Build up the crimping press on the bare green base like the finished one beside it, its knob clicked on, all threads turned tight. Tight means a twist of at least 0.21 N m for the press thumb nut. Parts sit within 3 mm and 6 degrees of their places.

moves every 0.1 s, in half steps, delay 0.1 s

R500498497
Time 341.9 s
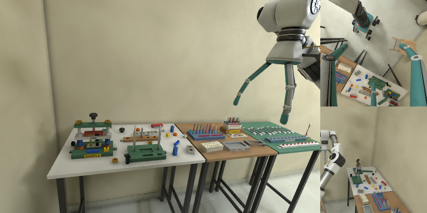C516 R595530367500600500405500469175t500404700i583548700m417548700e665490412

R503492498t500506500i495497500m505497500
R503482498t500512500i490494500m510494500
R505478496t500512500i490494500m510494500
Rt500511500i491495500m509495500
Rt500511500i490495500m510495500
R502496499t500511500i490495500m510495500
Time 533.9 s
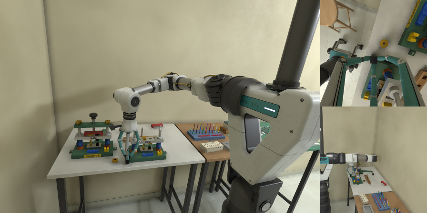C516 R477619417501600500493500600018t500483699i514509699m490506698e528529487

hold
hold
hold
R503474498
R503448498501502502500
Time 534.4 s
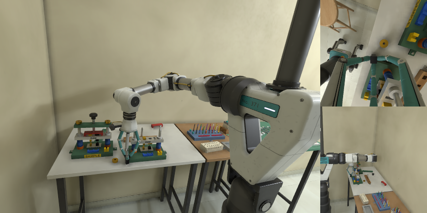C516 R476618417501600500493500600018t500483699i514509699m490506698e528529487

R510416497501516502500
R520400500500532503500
R540404504498556501500t500511497i486489494m512494495
R555420505498572501500t500513496i484488493m514493494
R565438508500584500500t500514496i482487493m516492494
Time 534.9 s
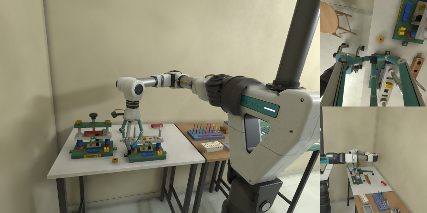C516 R481602417499600500518501598018t500483698i514509699m490506698e533524490

R567452508501588502500i482487492m515492494
R567458514501592502500e562474522
R564462518501592502500e568474523
R559462527498592501500e580476522
R552462534498592501500
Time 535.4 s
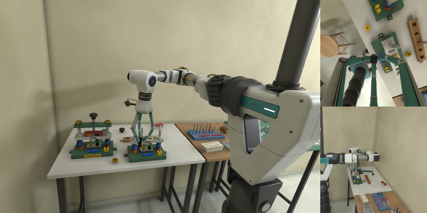C516 R493593421498600501571501570017t500483699i514509699m491506698e544519494

R543464543501592502500
R536462550501592502500
R528462559501592502500
R522464565501592502500e589474507
R520480569503586500500e586478507
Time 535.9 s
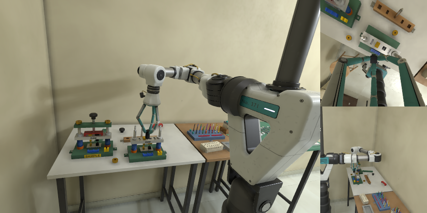C516 R500587431497600502599502514017t500483699i514509699m491506698e561514496

R518500566503576500500
R512522548502554499500
R509536526
R504534509
R502524503
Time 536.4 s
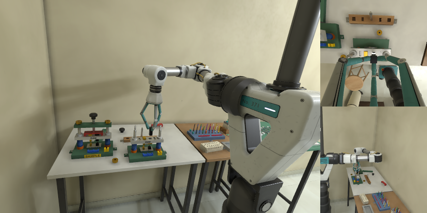C516 R502590441499600504598502479017t500483699i514509699m491506698e569511496

Ri482486492
hold
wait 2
R502498496
R502502496m514493495
R500506497
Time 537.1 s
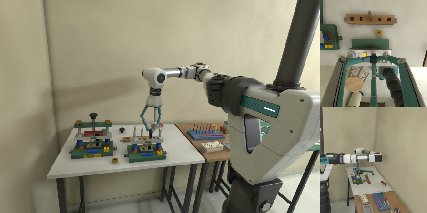C516 R502592441499600504598502478017t500483699i514509699m491506698e570511496

R502508499500502500500
R502508499
R502506499
R500504497
R502504496
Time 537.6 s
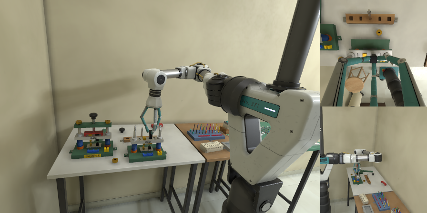C516 R502594441499600504597502478017t500483699i514509699m491506698e569511496

R502504496
R503504498
R502504499
hold
hold
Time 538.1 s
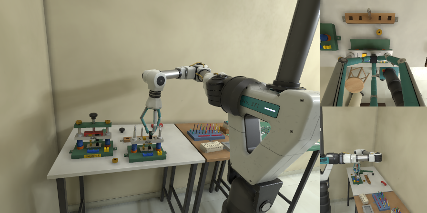C516 R502596441499600504597502478017t500483699i514509699m491506698e569511496

hold
hold
R503516498
R503534498
R503540498
R502534499t500511497i486489494m510494496
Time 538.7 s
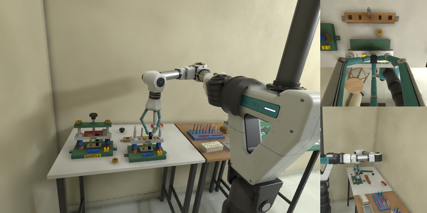C516 R502599441499600504597502477017t500483699i514509699m491506698e568511496

Rt500504499i495496498m503498499
Rt500499500i501500500m500501500
Rt500499500i501501500m499501500
Rt500498500i501501500m499501500
Rt500498500i502501500m498501500
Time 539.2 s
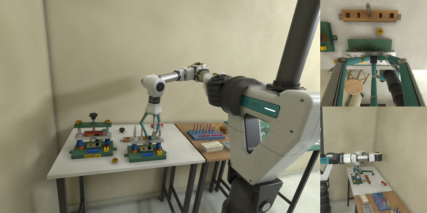C516 R502603441499600504597502478021t500482699i516511699m489507699e568511496

Rt500494500i504502500m494503500
Rt500493500i504501500m491505500
Rt500492501m492504501
R500498497t500493501
Rt500493502
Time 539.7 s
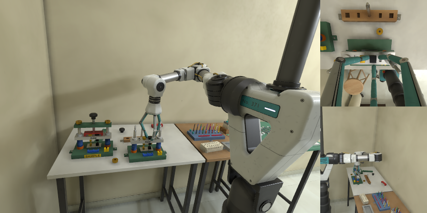C516 R503602441499600504597502477033t500477698i520512699m480512699e568511496

Rt500492502
hold
Rt500492502
Rt500492502
hold
Rt500491502
R496496498t500488501i503502500m497501500
R496476501t500481501i508505500m492504500e510504500
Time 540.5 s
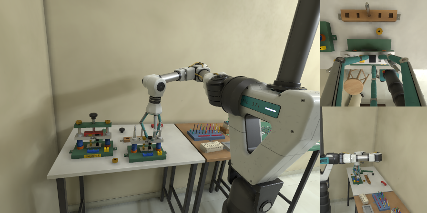C516 R503602441499600504597502477036t500475699i521512699m479513700e568511496

R494458509500496500500t500479501e520502500
R487460547500478500500t500480501e540496498
R482476587499458498500t500493500e559488497
R480496620499438496500t500509500e561486496
R479508636498424494500t500512500e551488495
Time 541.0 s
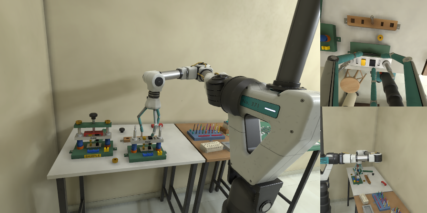C516 R500597452499600503600501495059t500457700i528517699m472516700e575510496

R481514634498416494500t500509500e536494496
R482514629500412493500e526498498
R487514623501410494500
R491512617502410496500
R497514616504410495500
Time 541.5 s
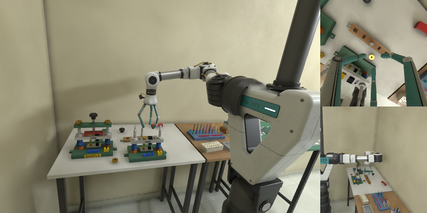C516 R497600478502600502586497551054t500466700i528517699m472516700e580509495

R503512614504410495500e507506500
R509512612504410495500
R515512610504410495500
R520512609506410495500
R527512609508412497500e520504498
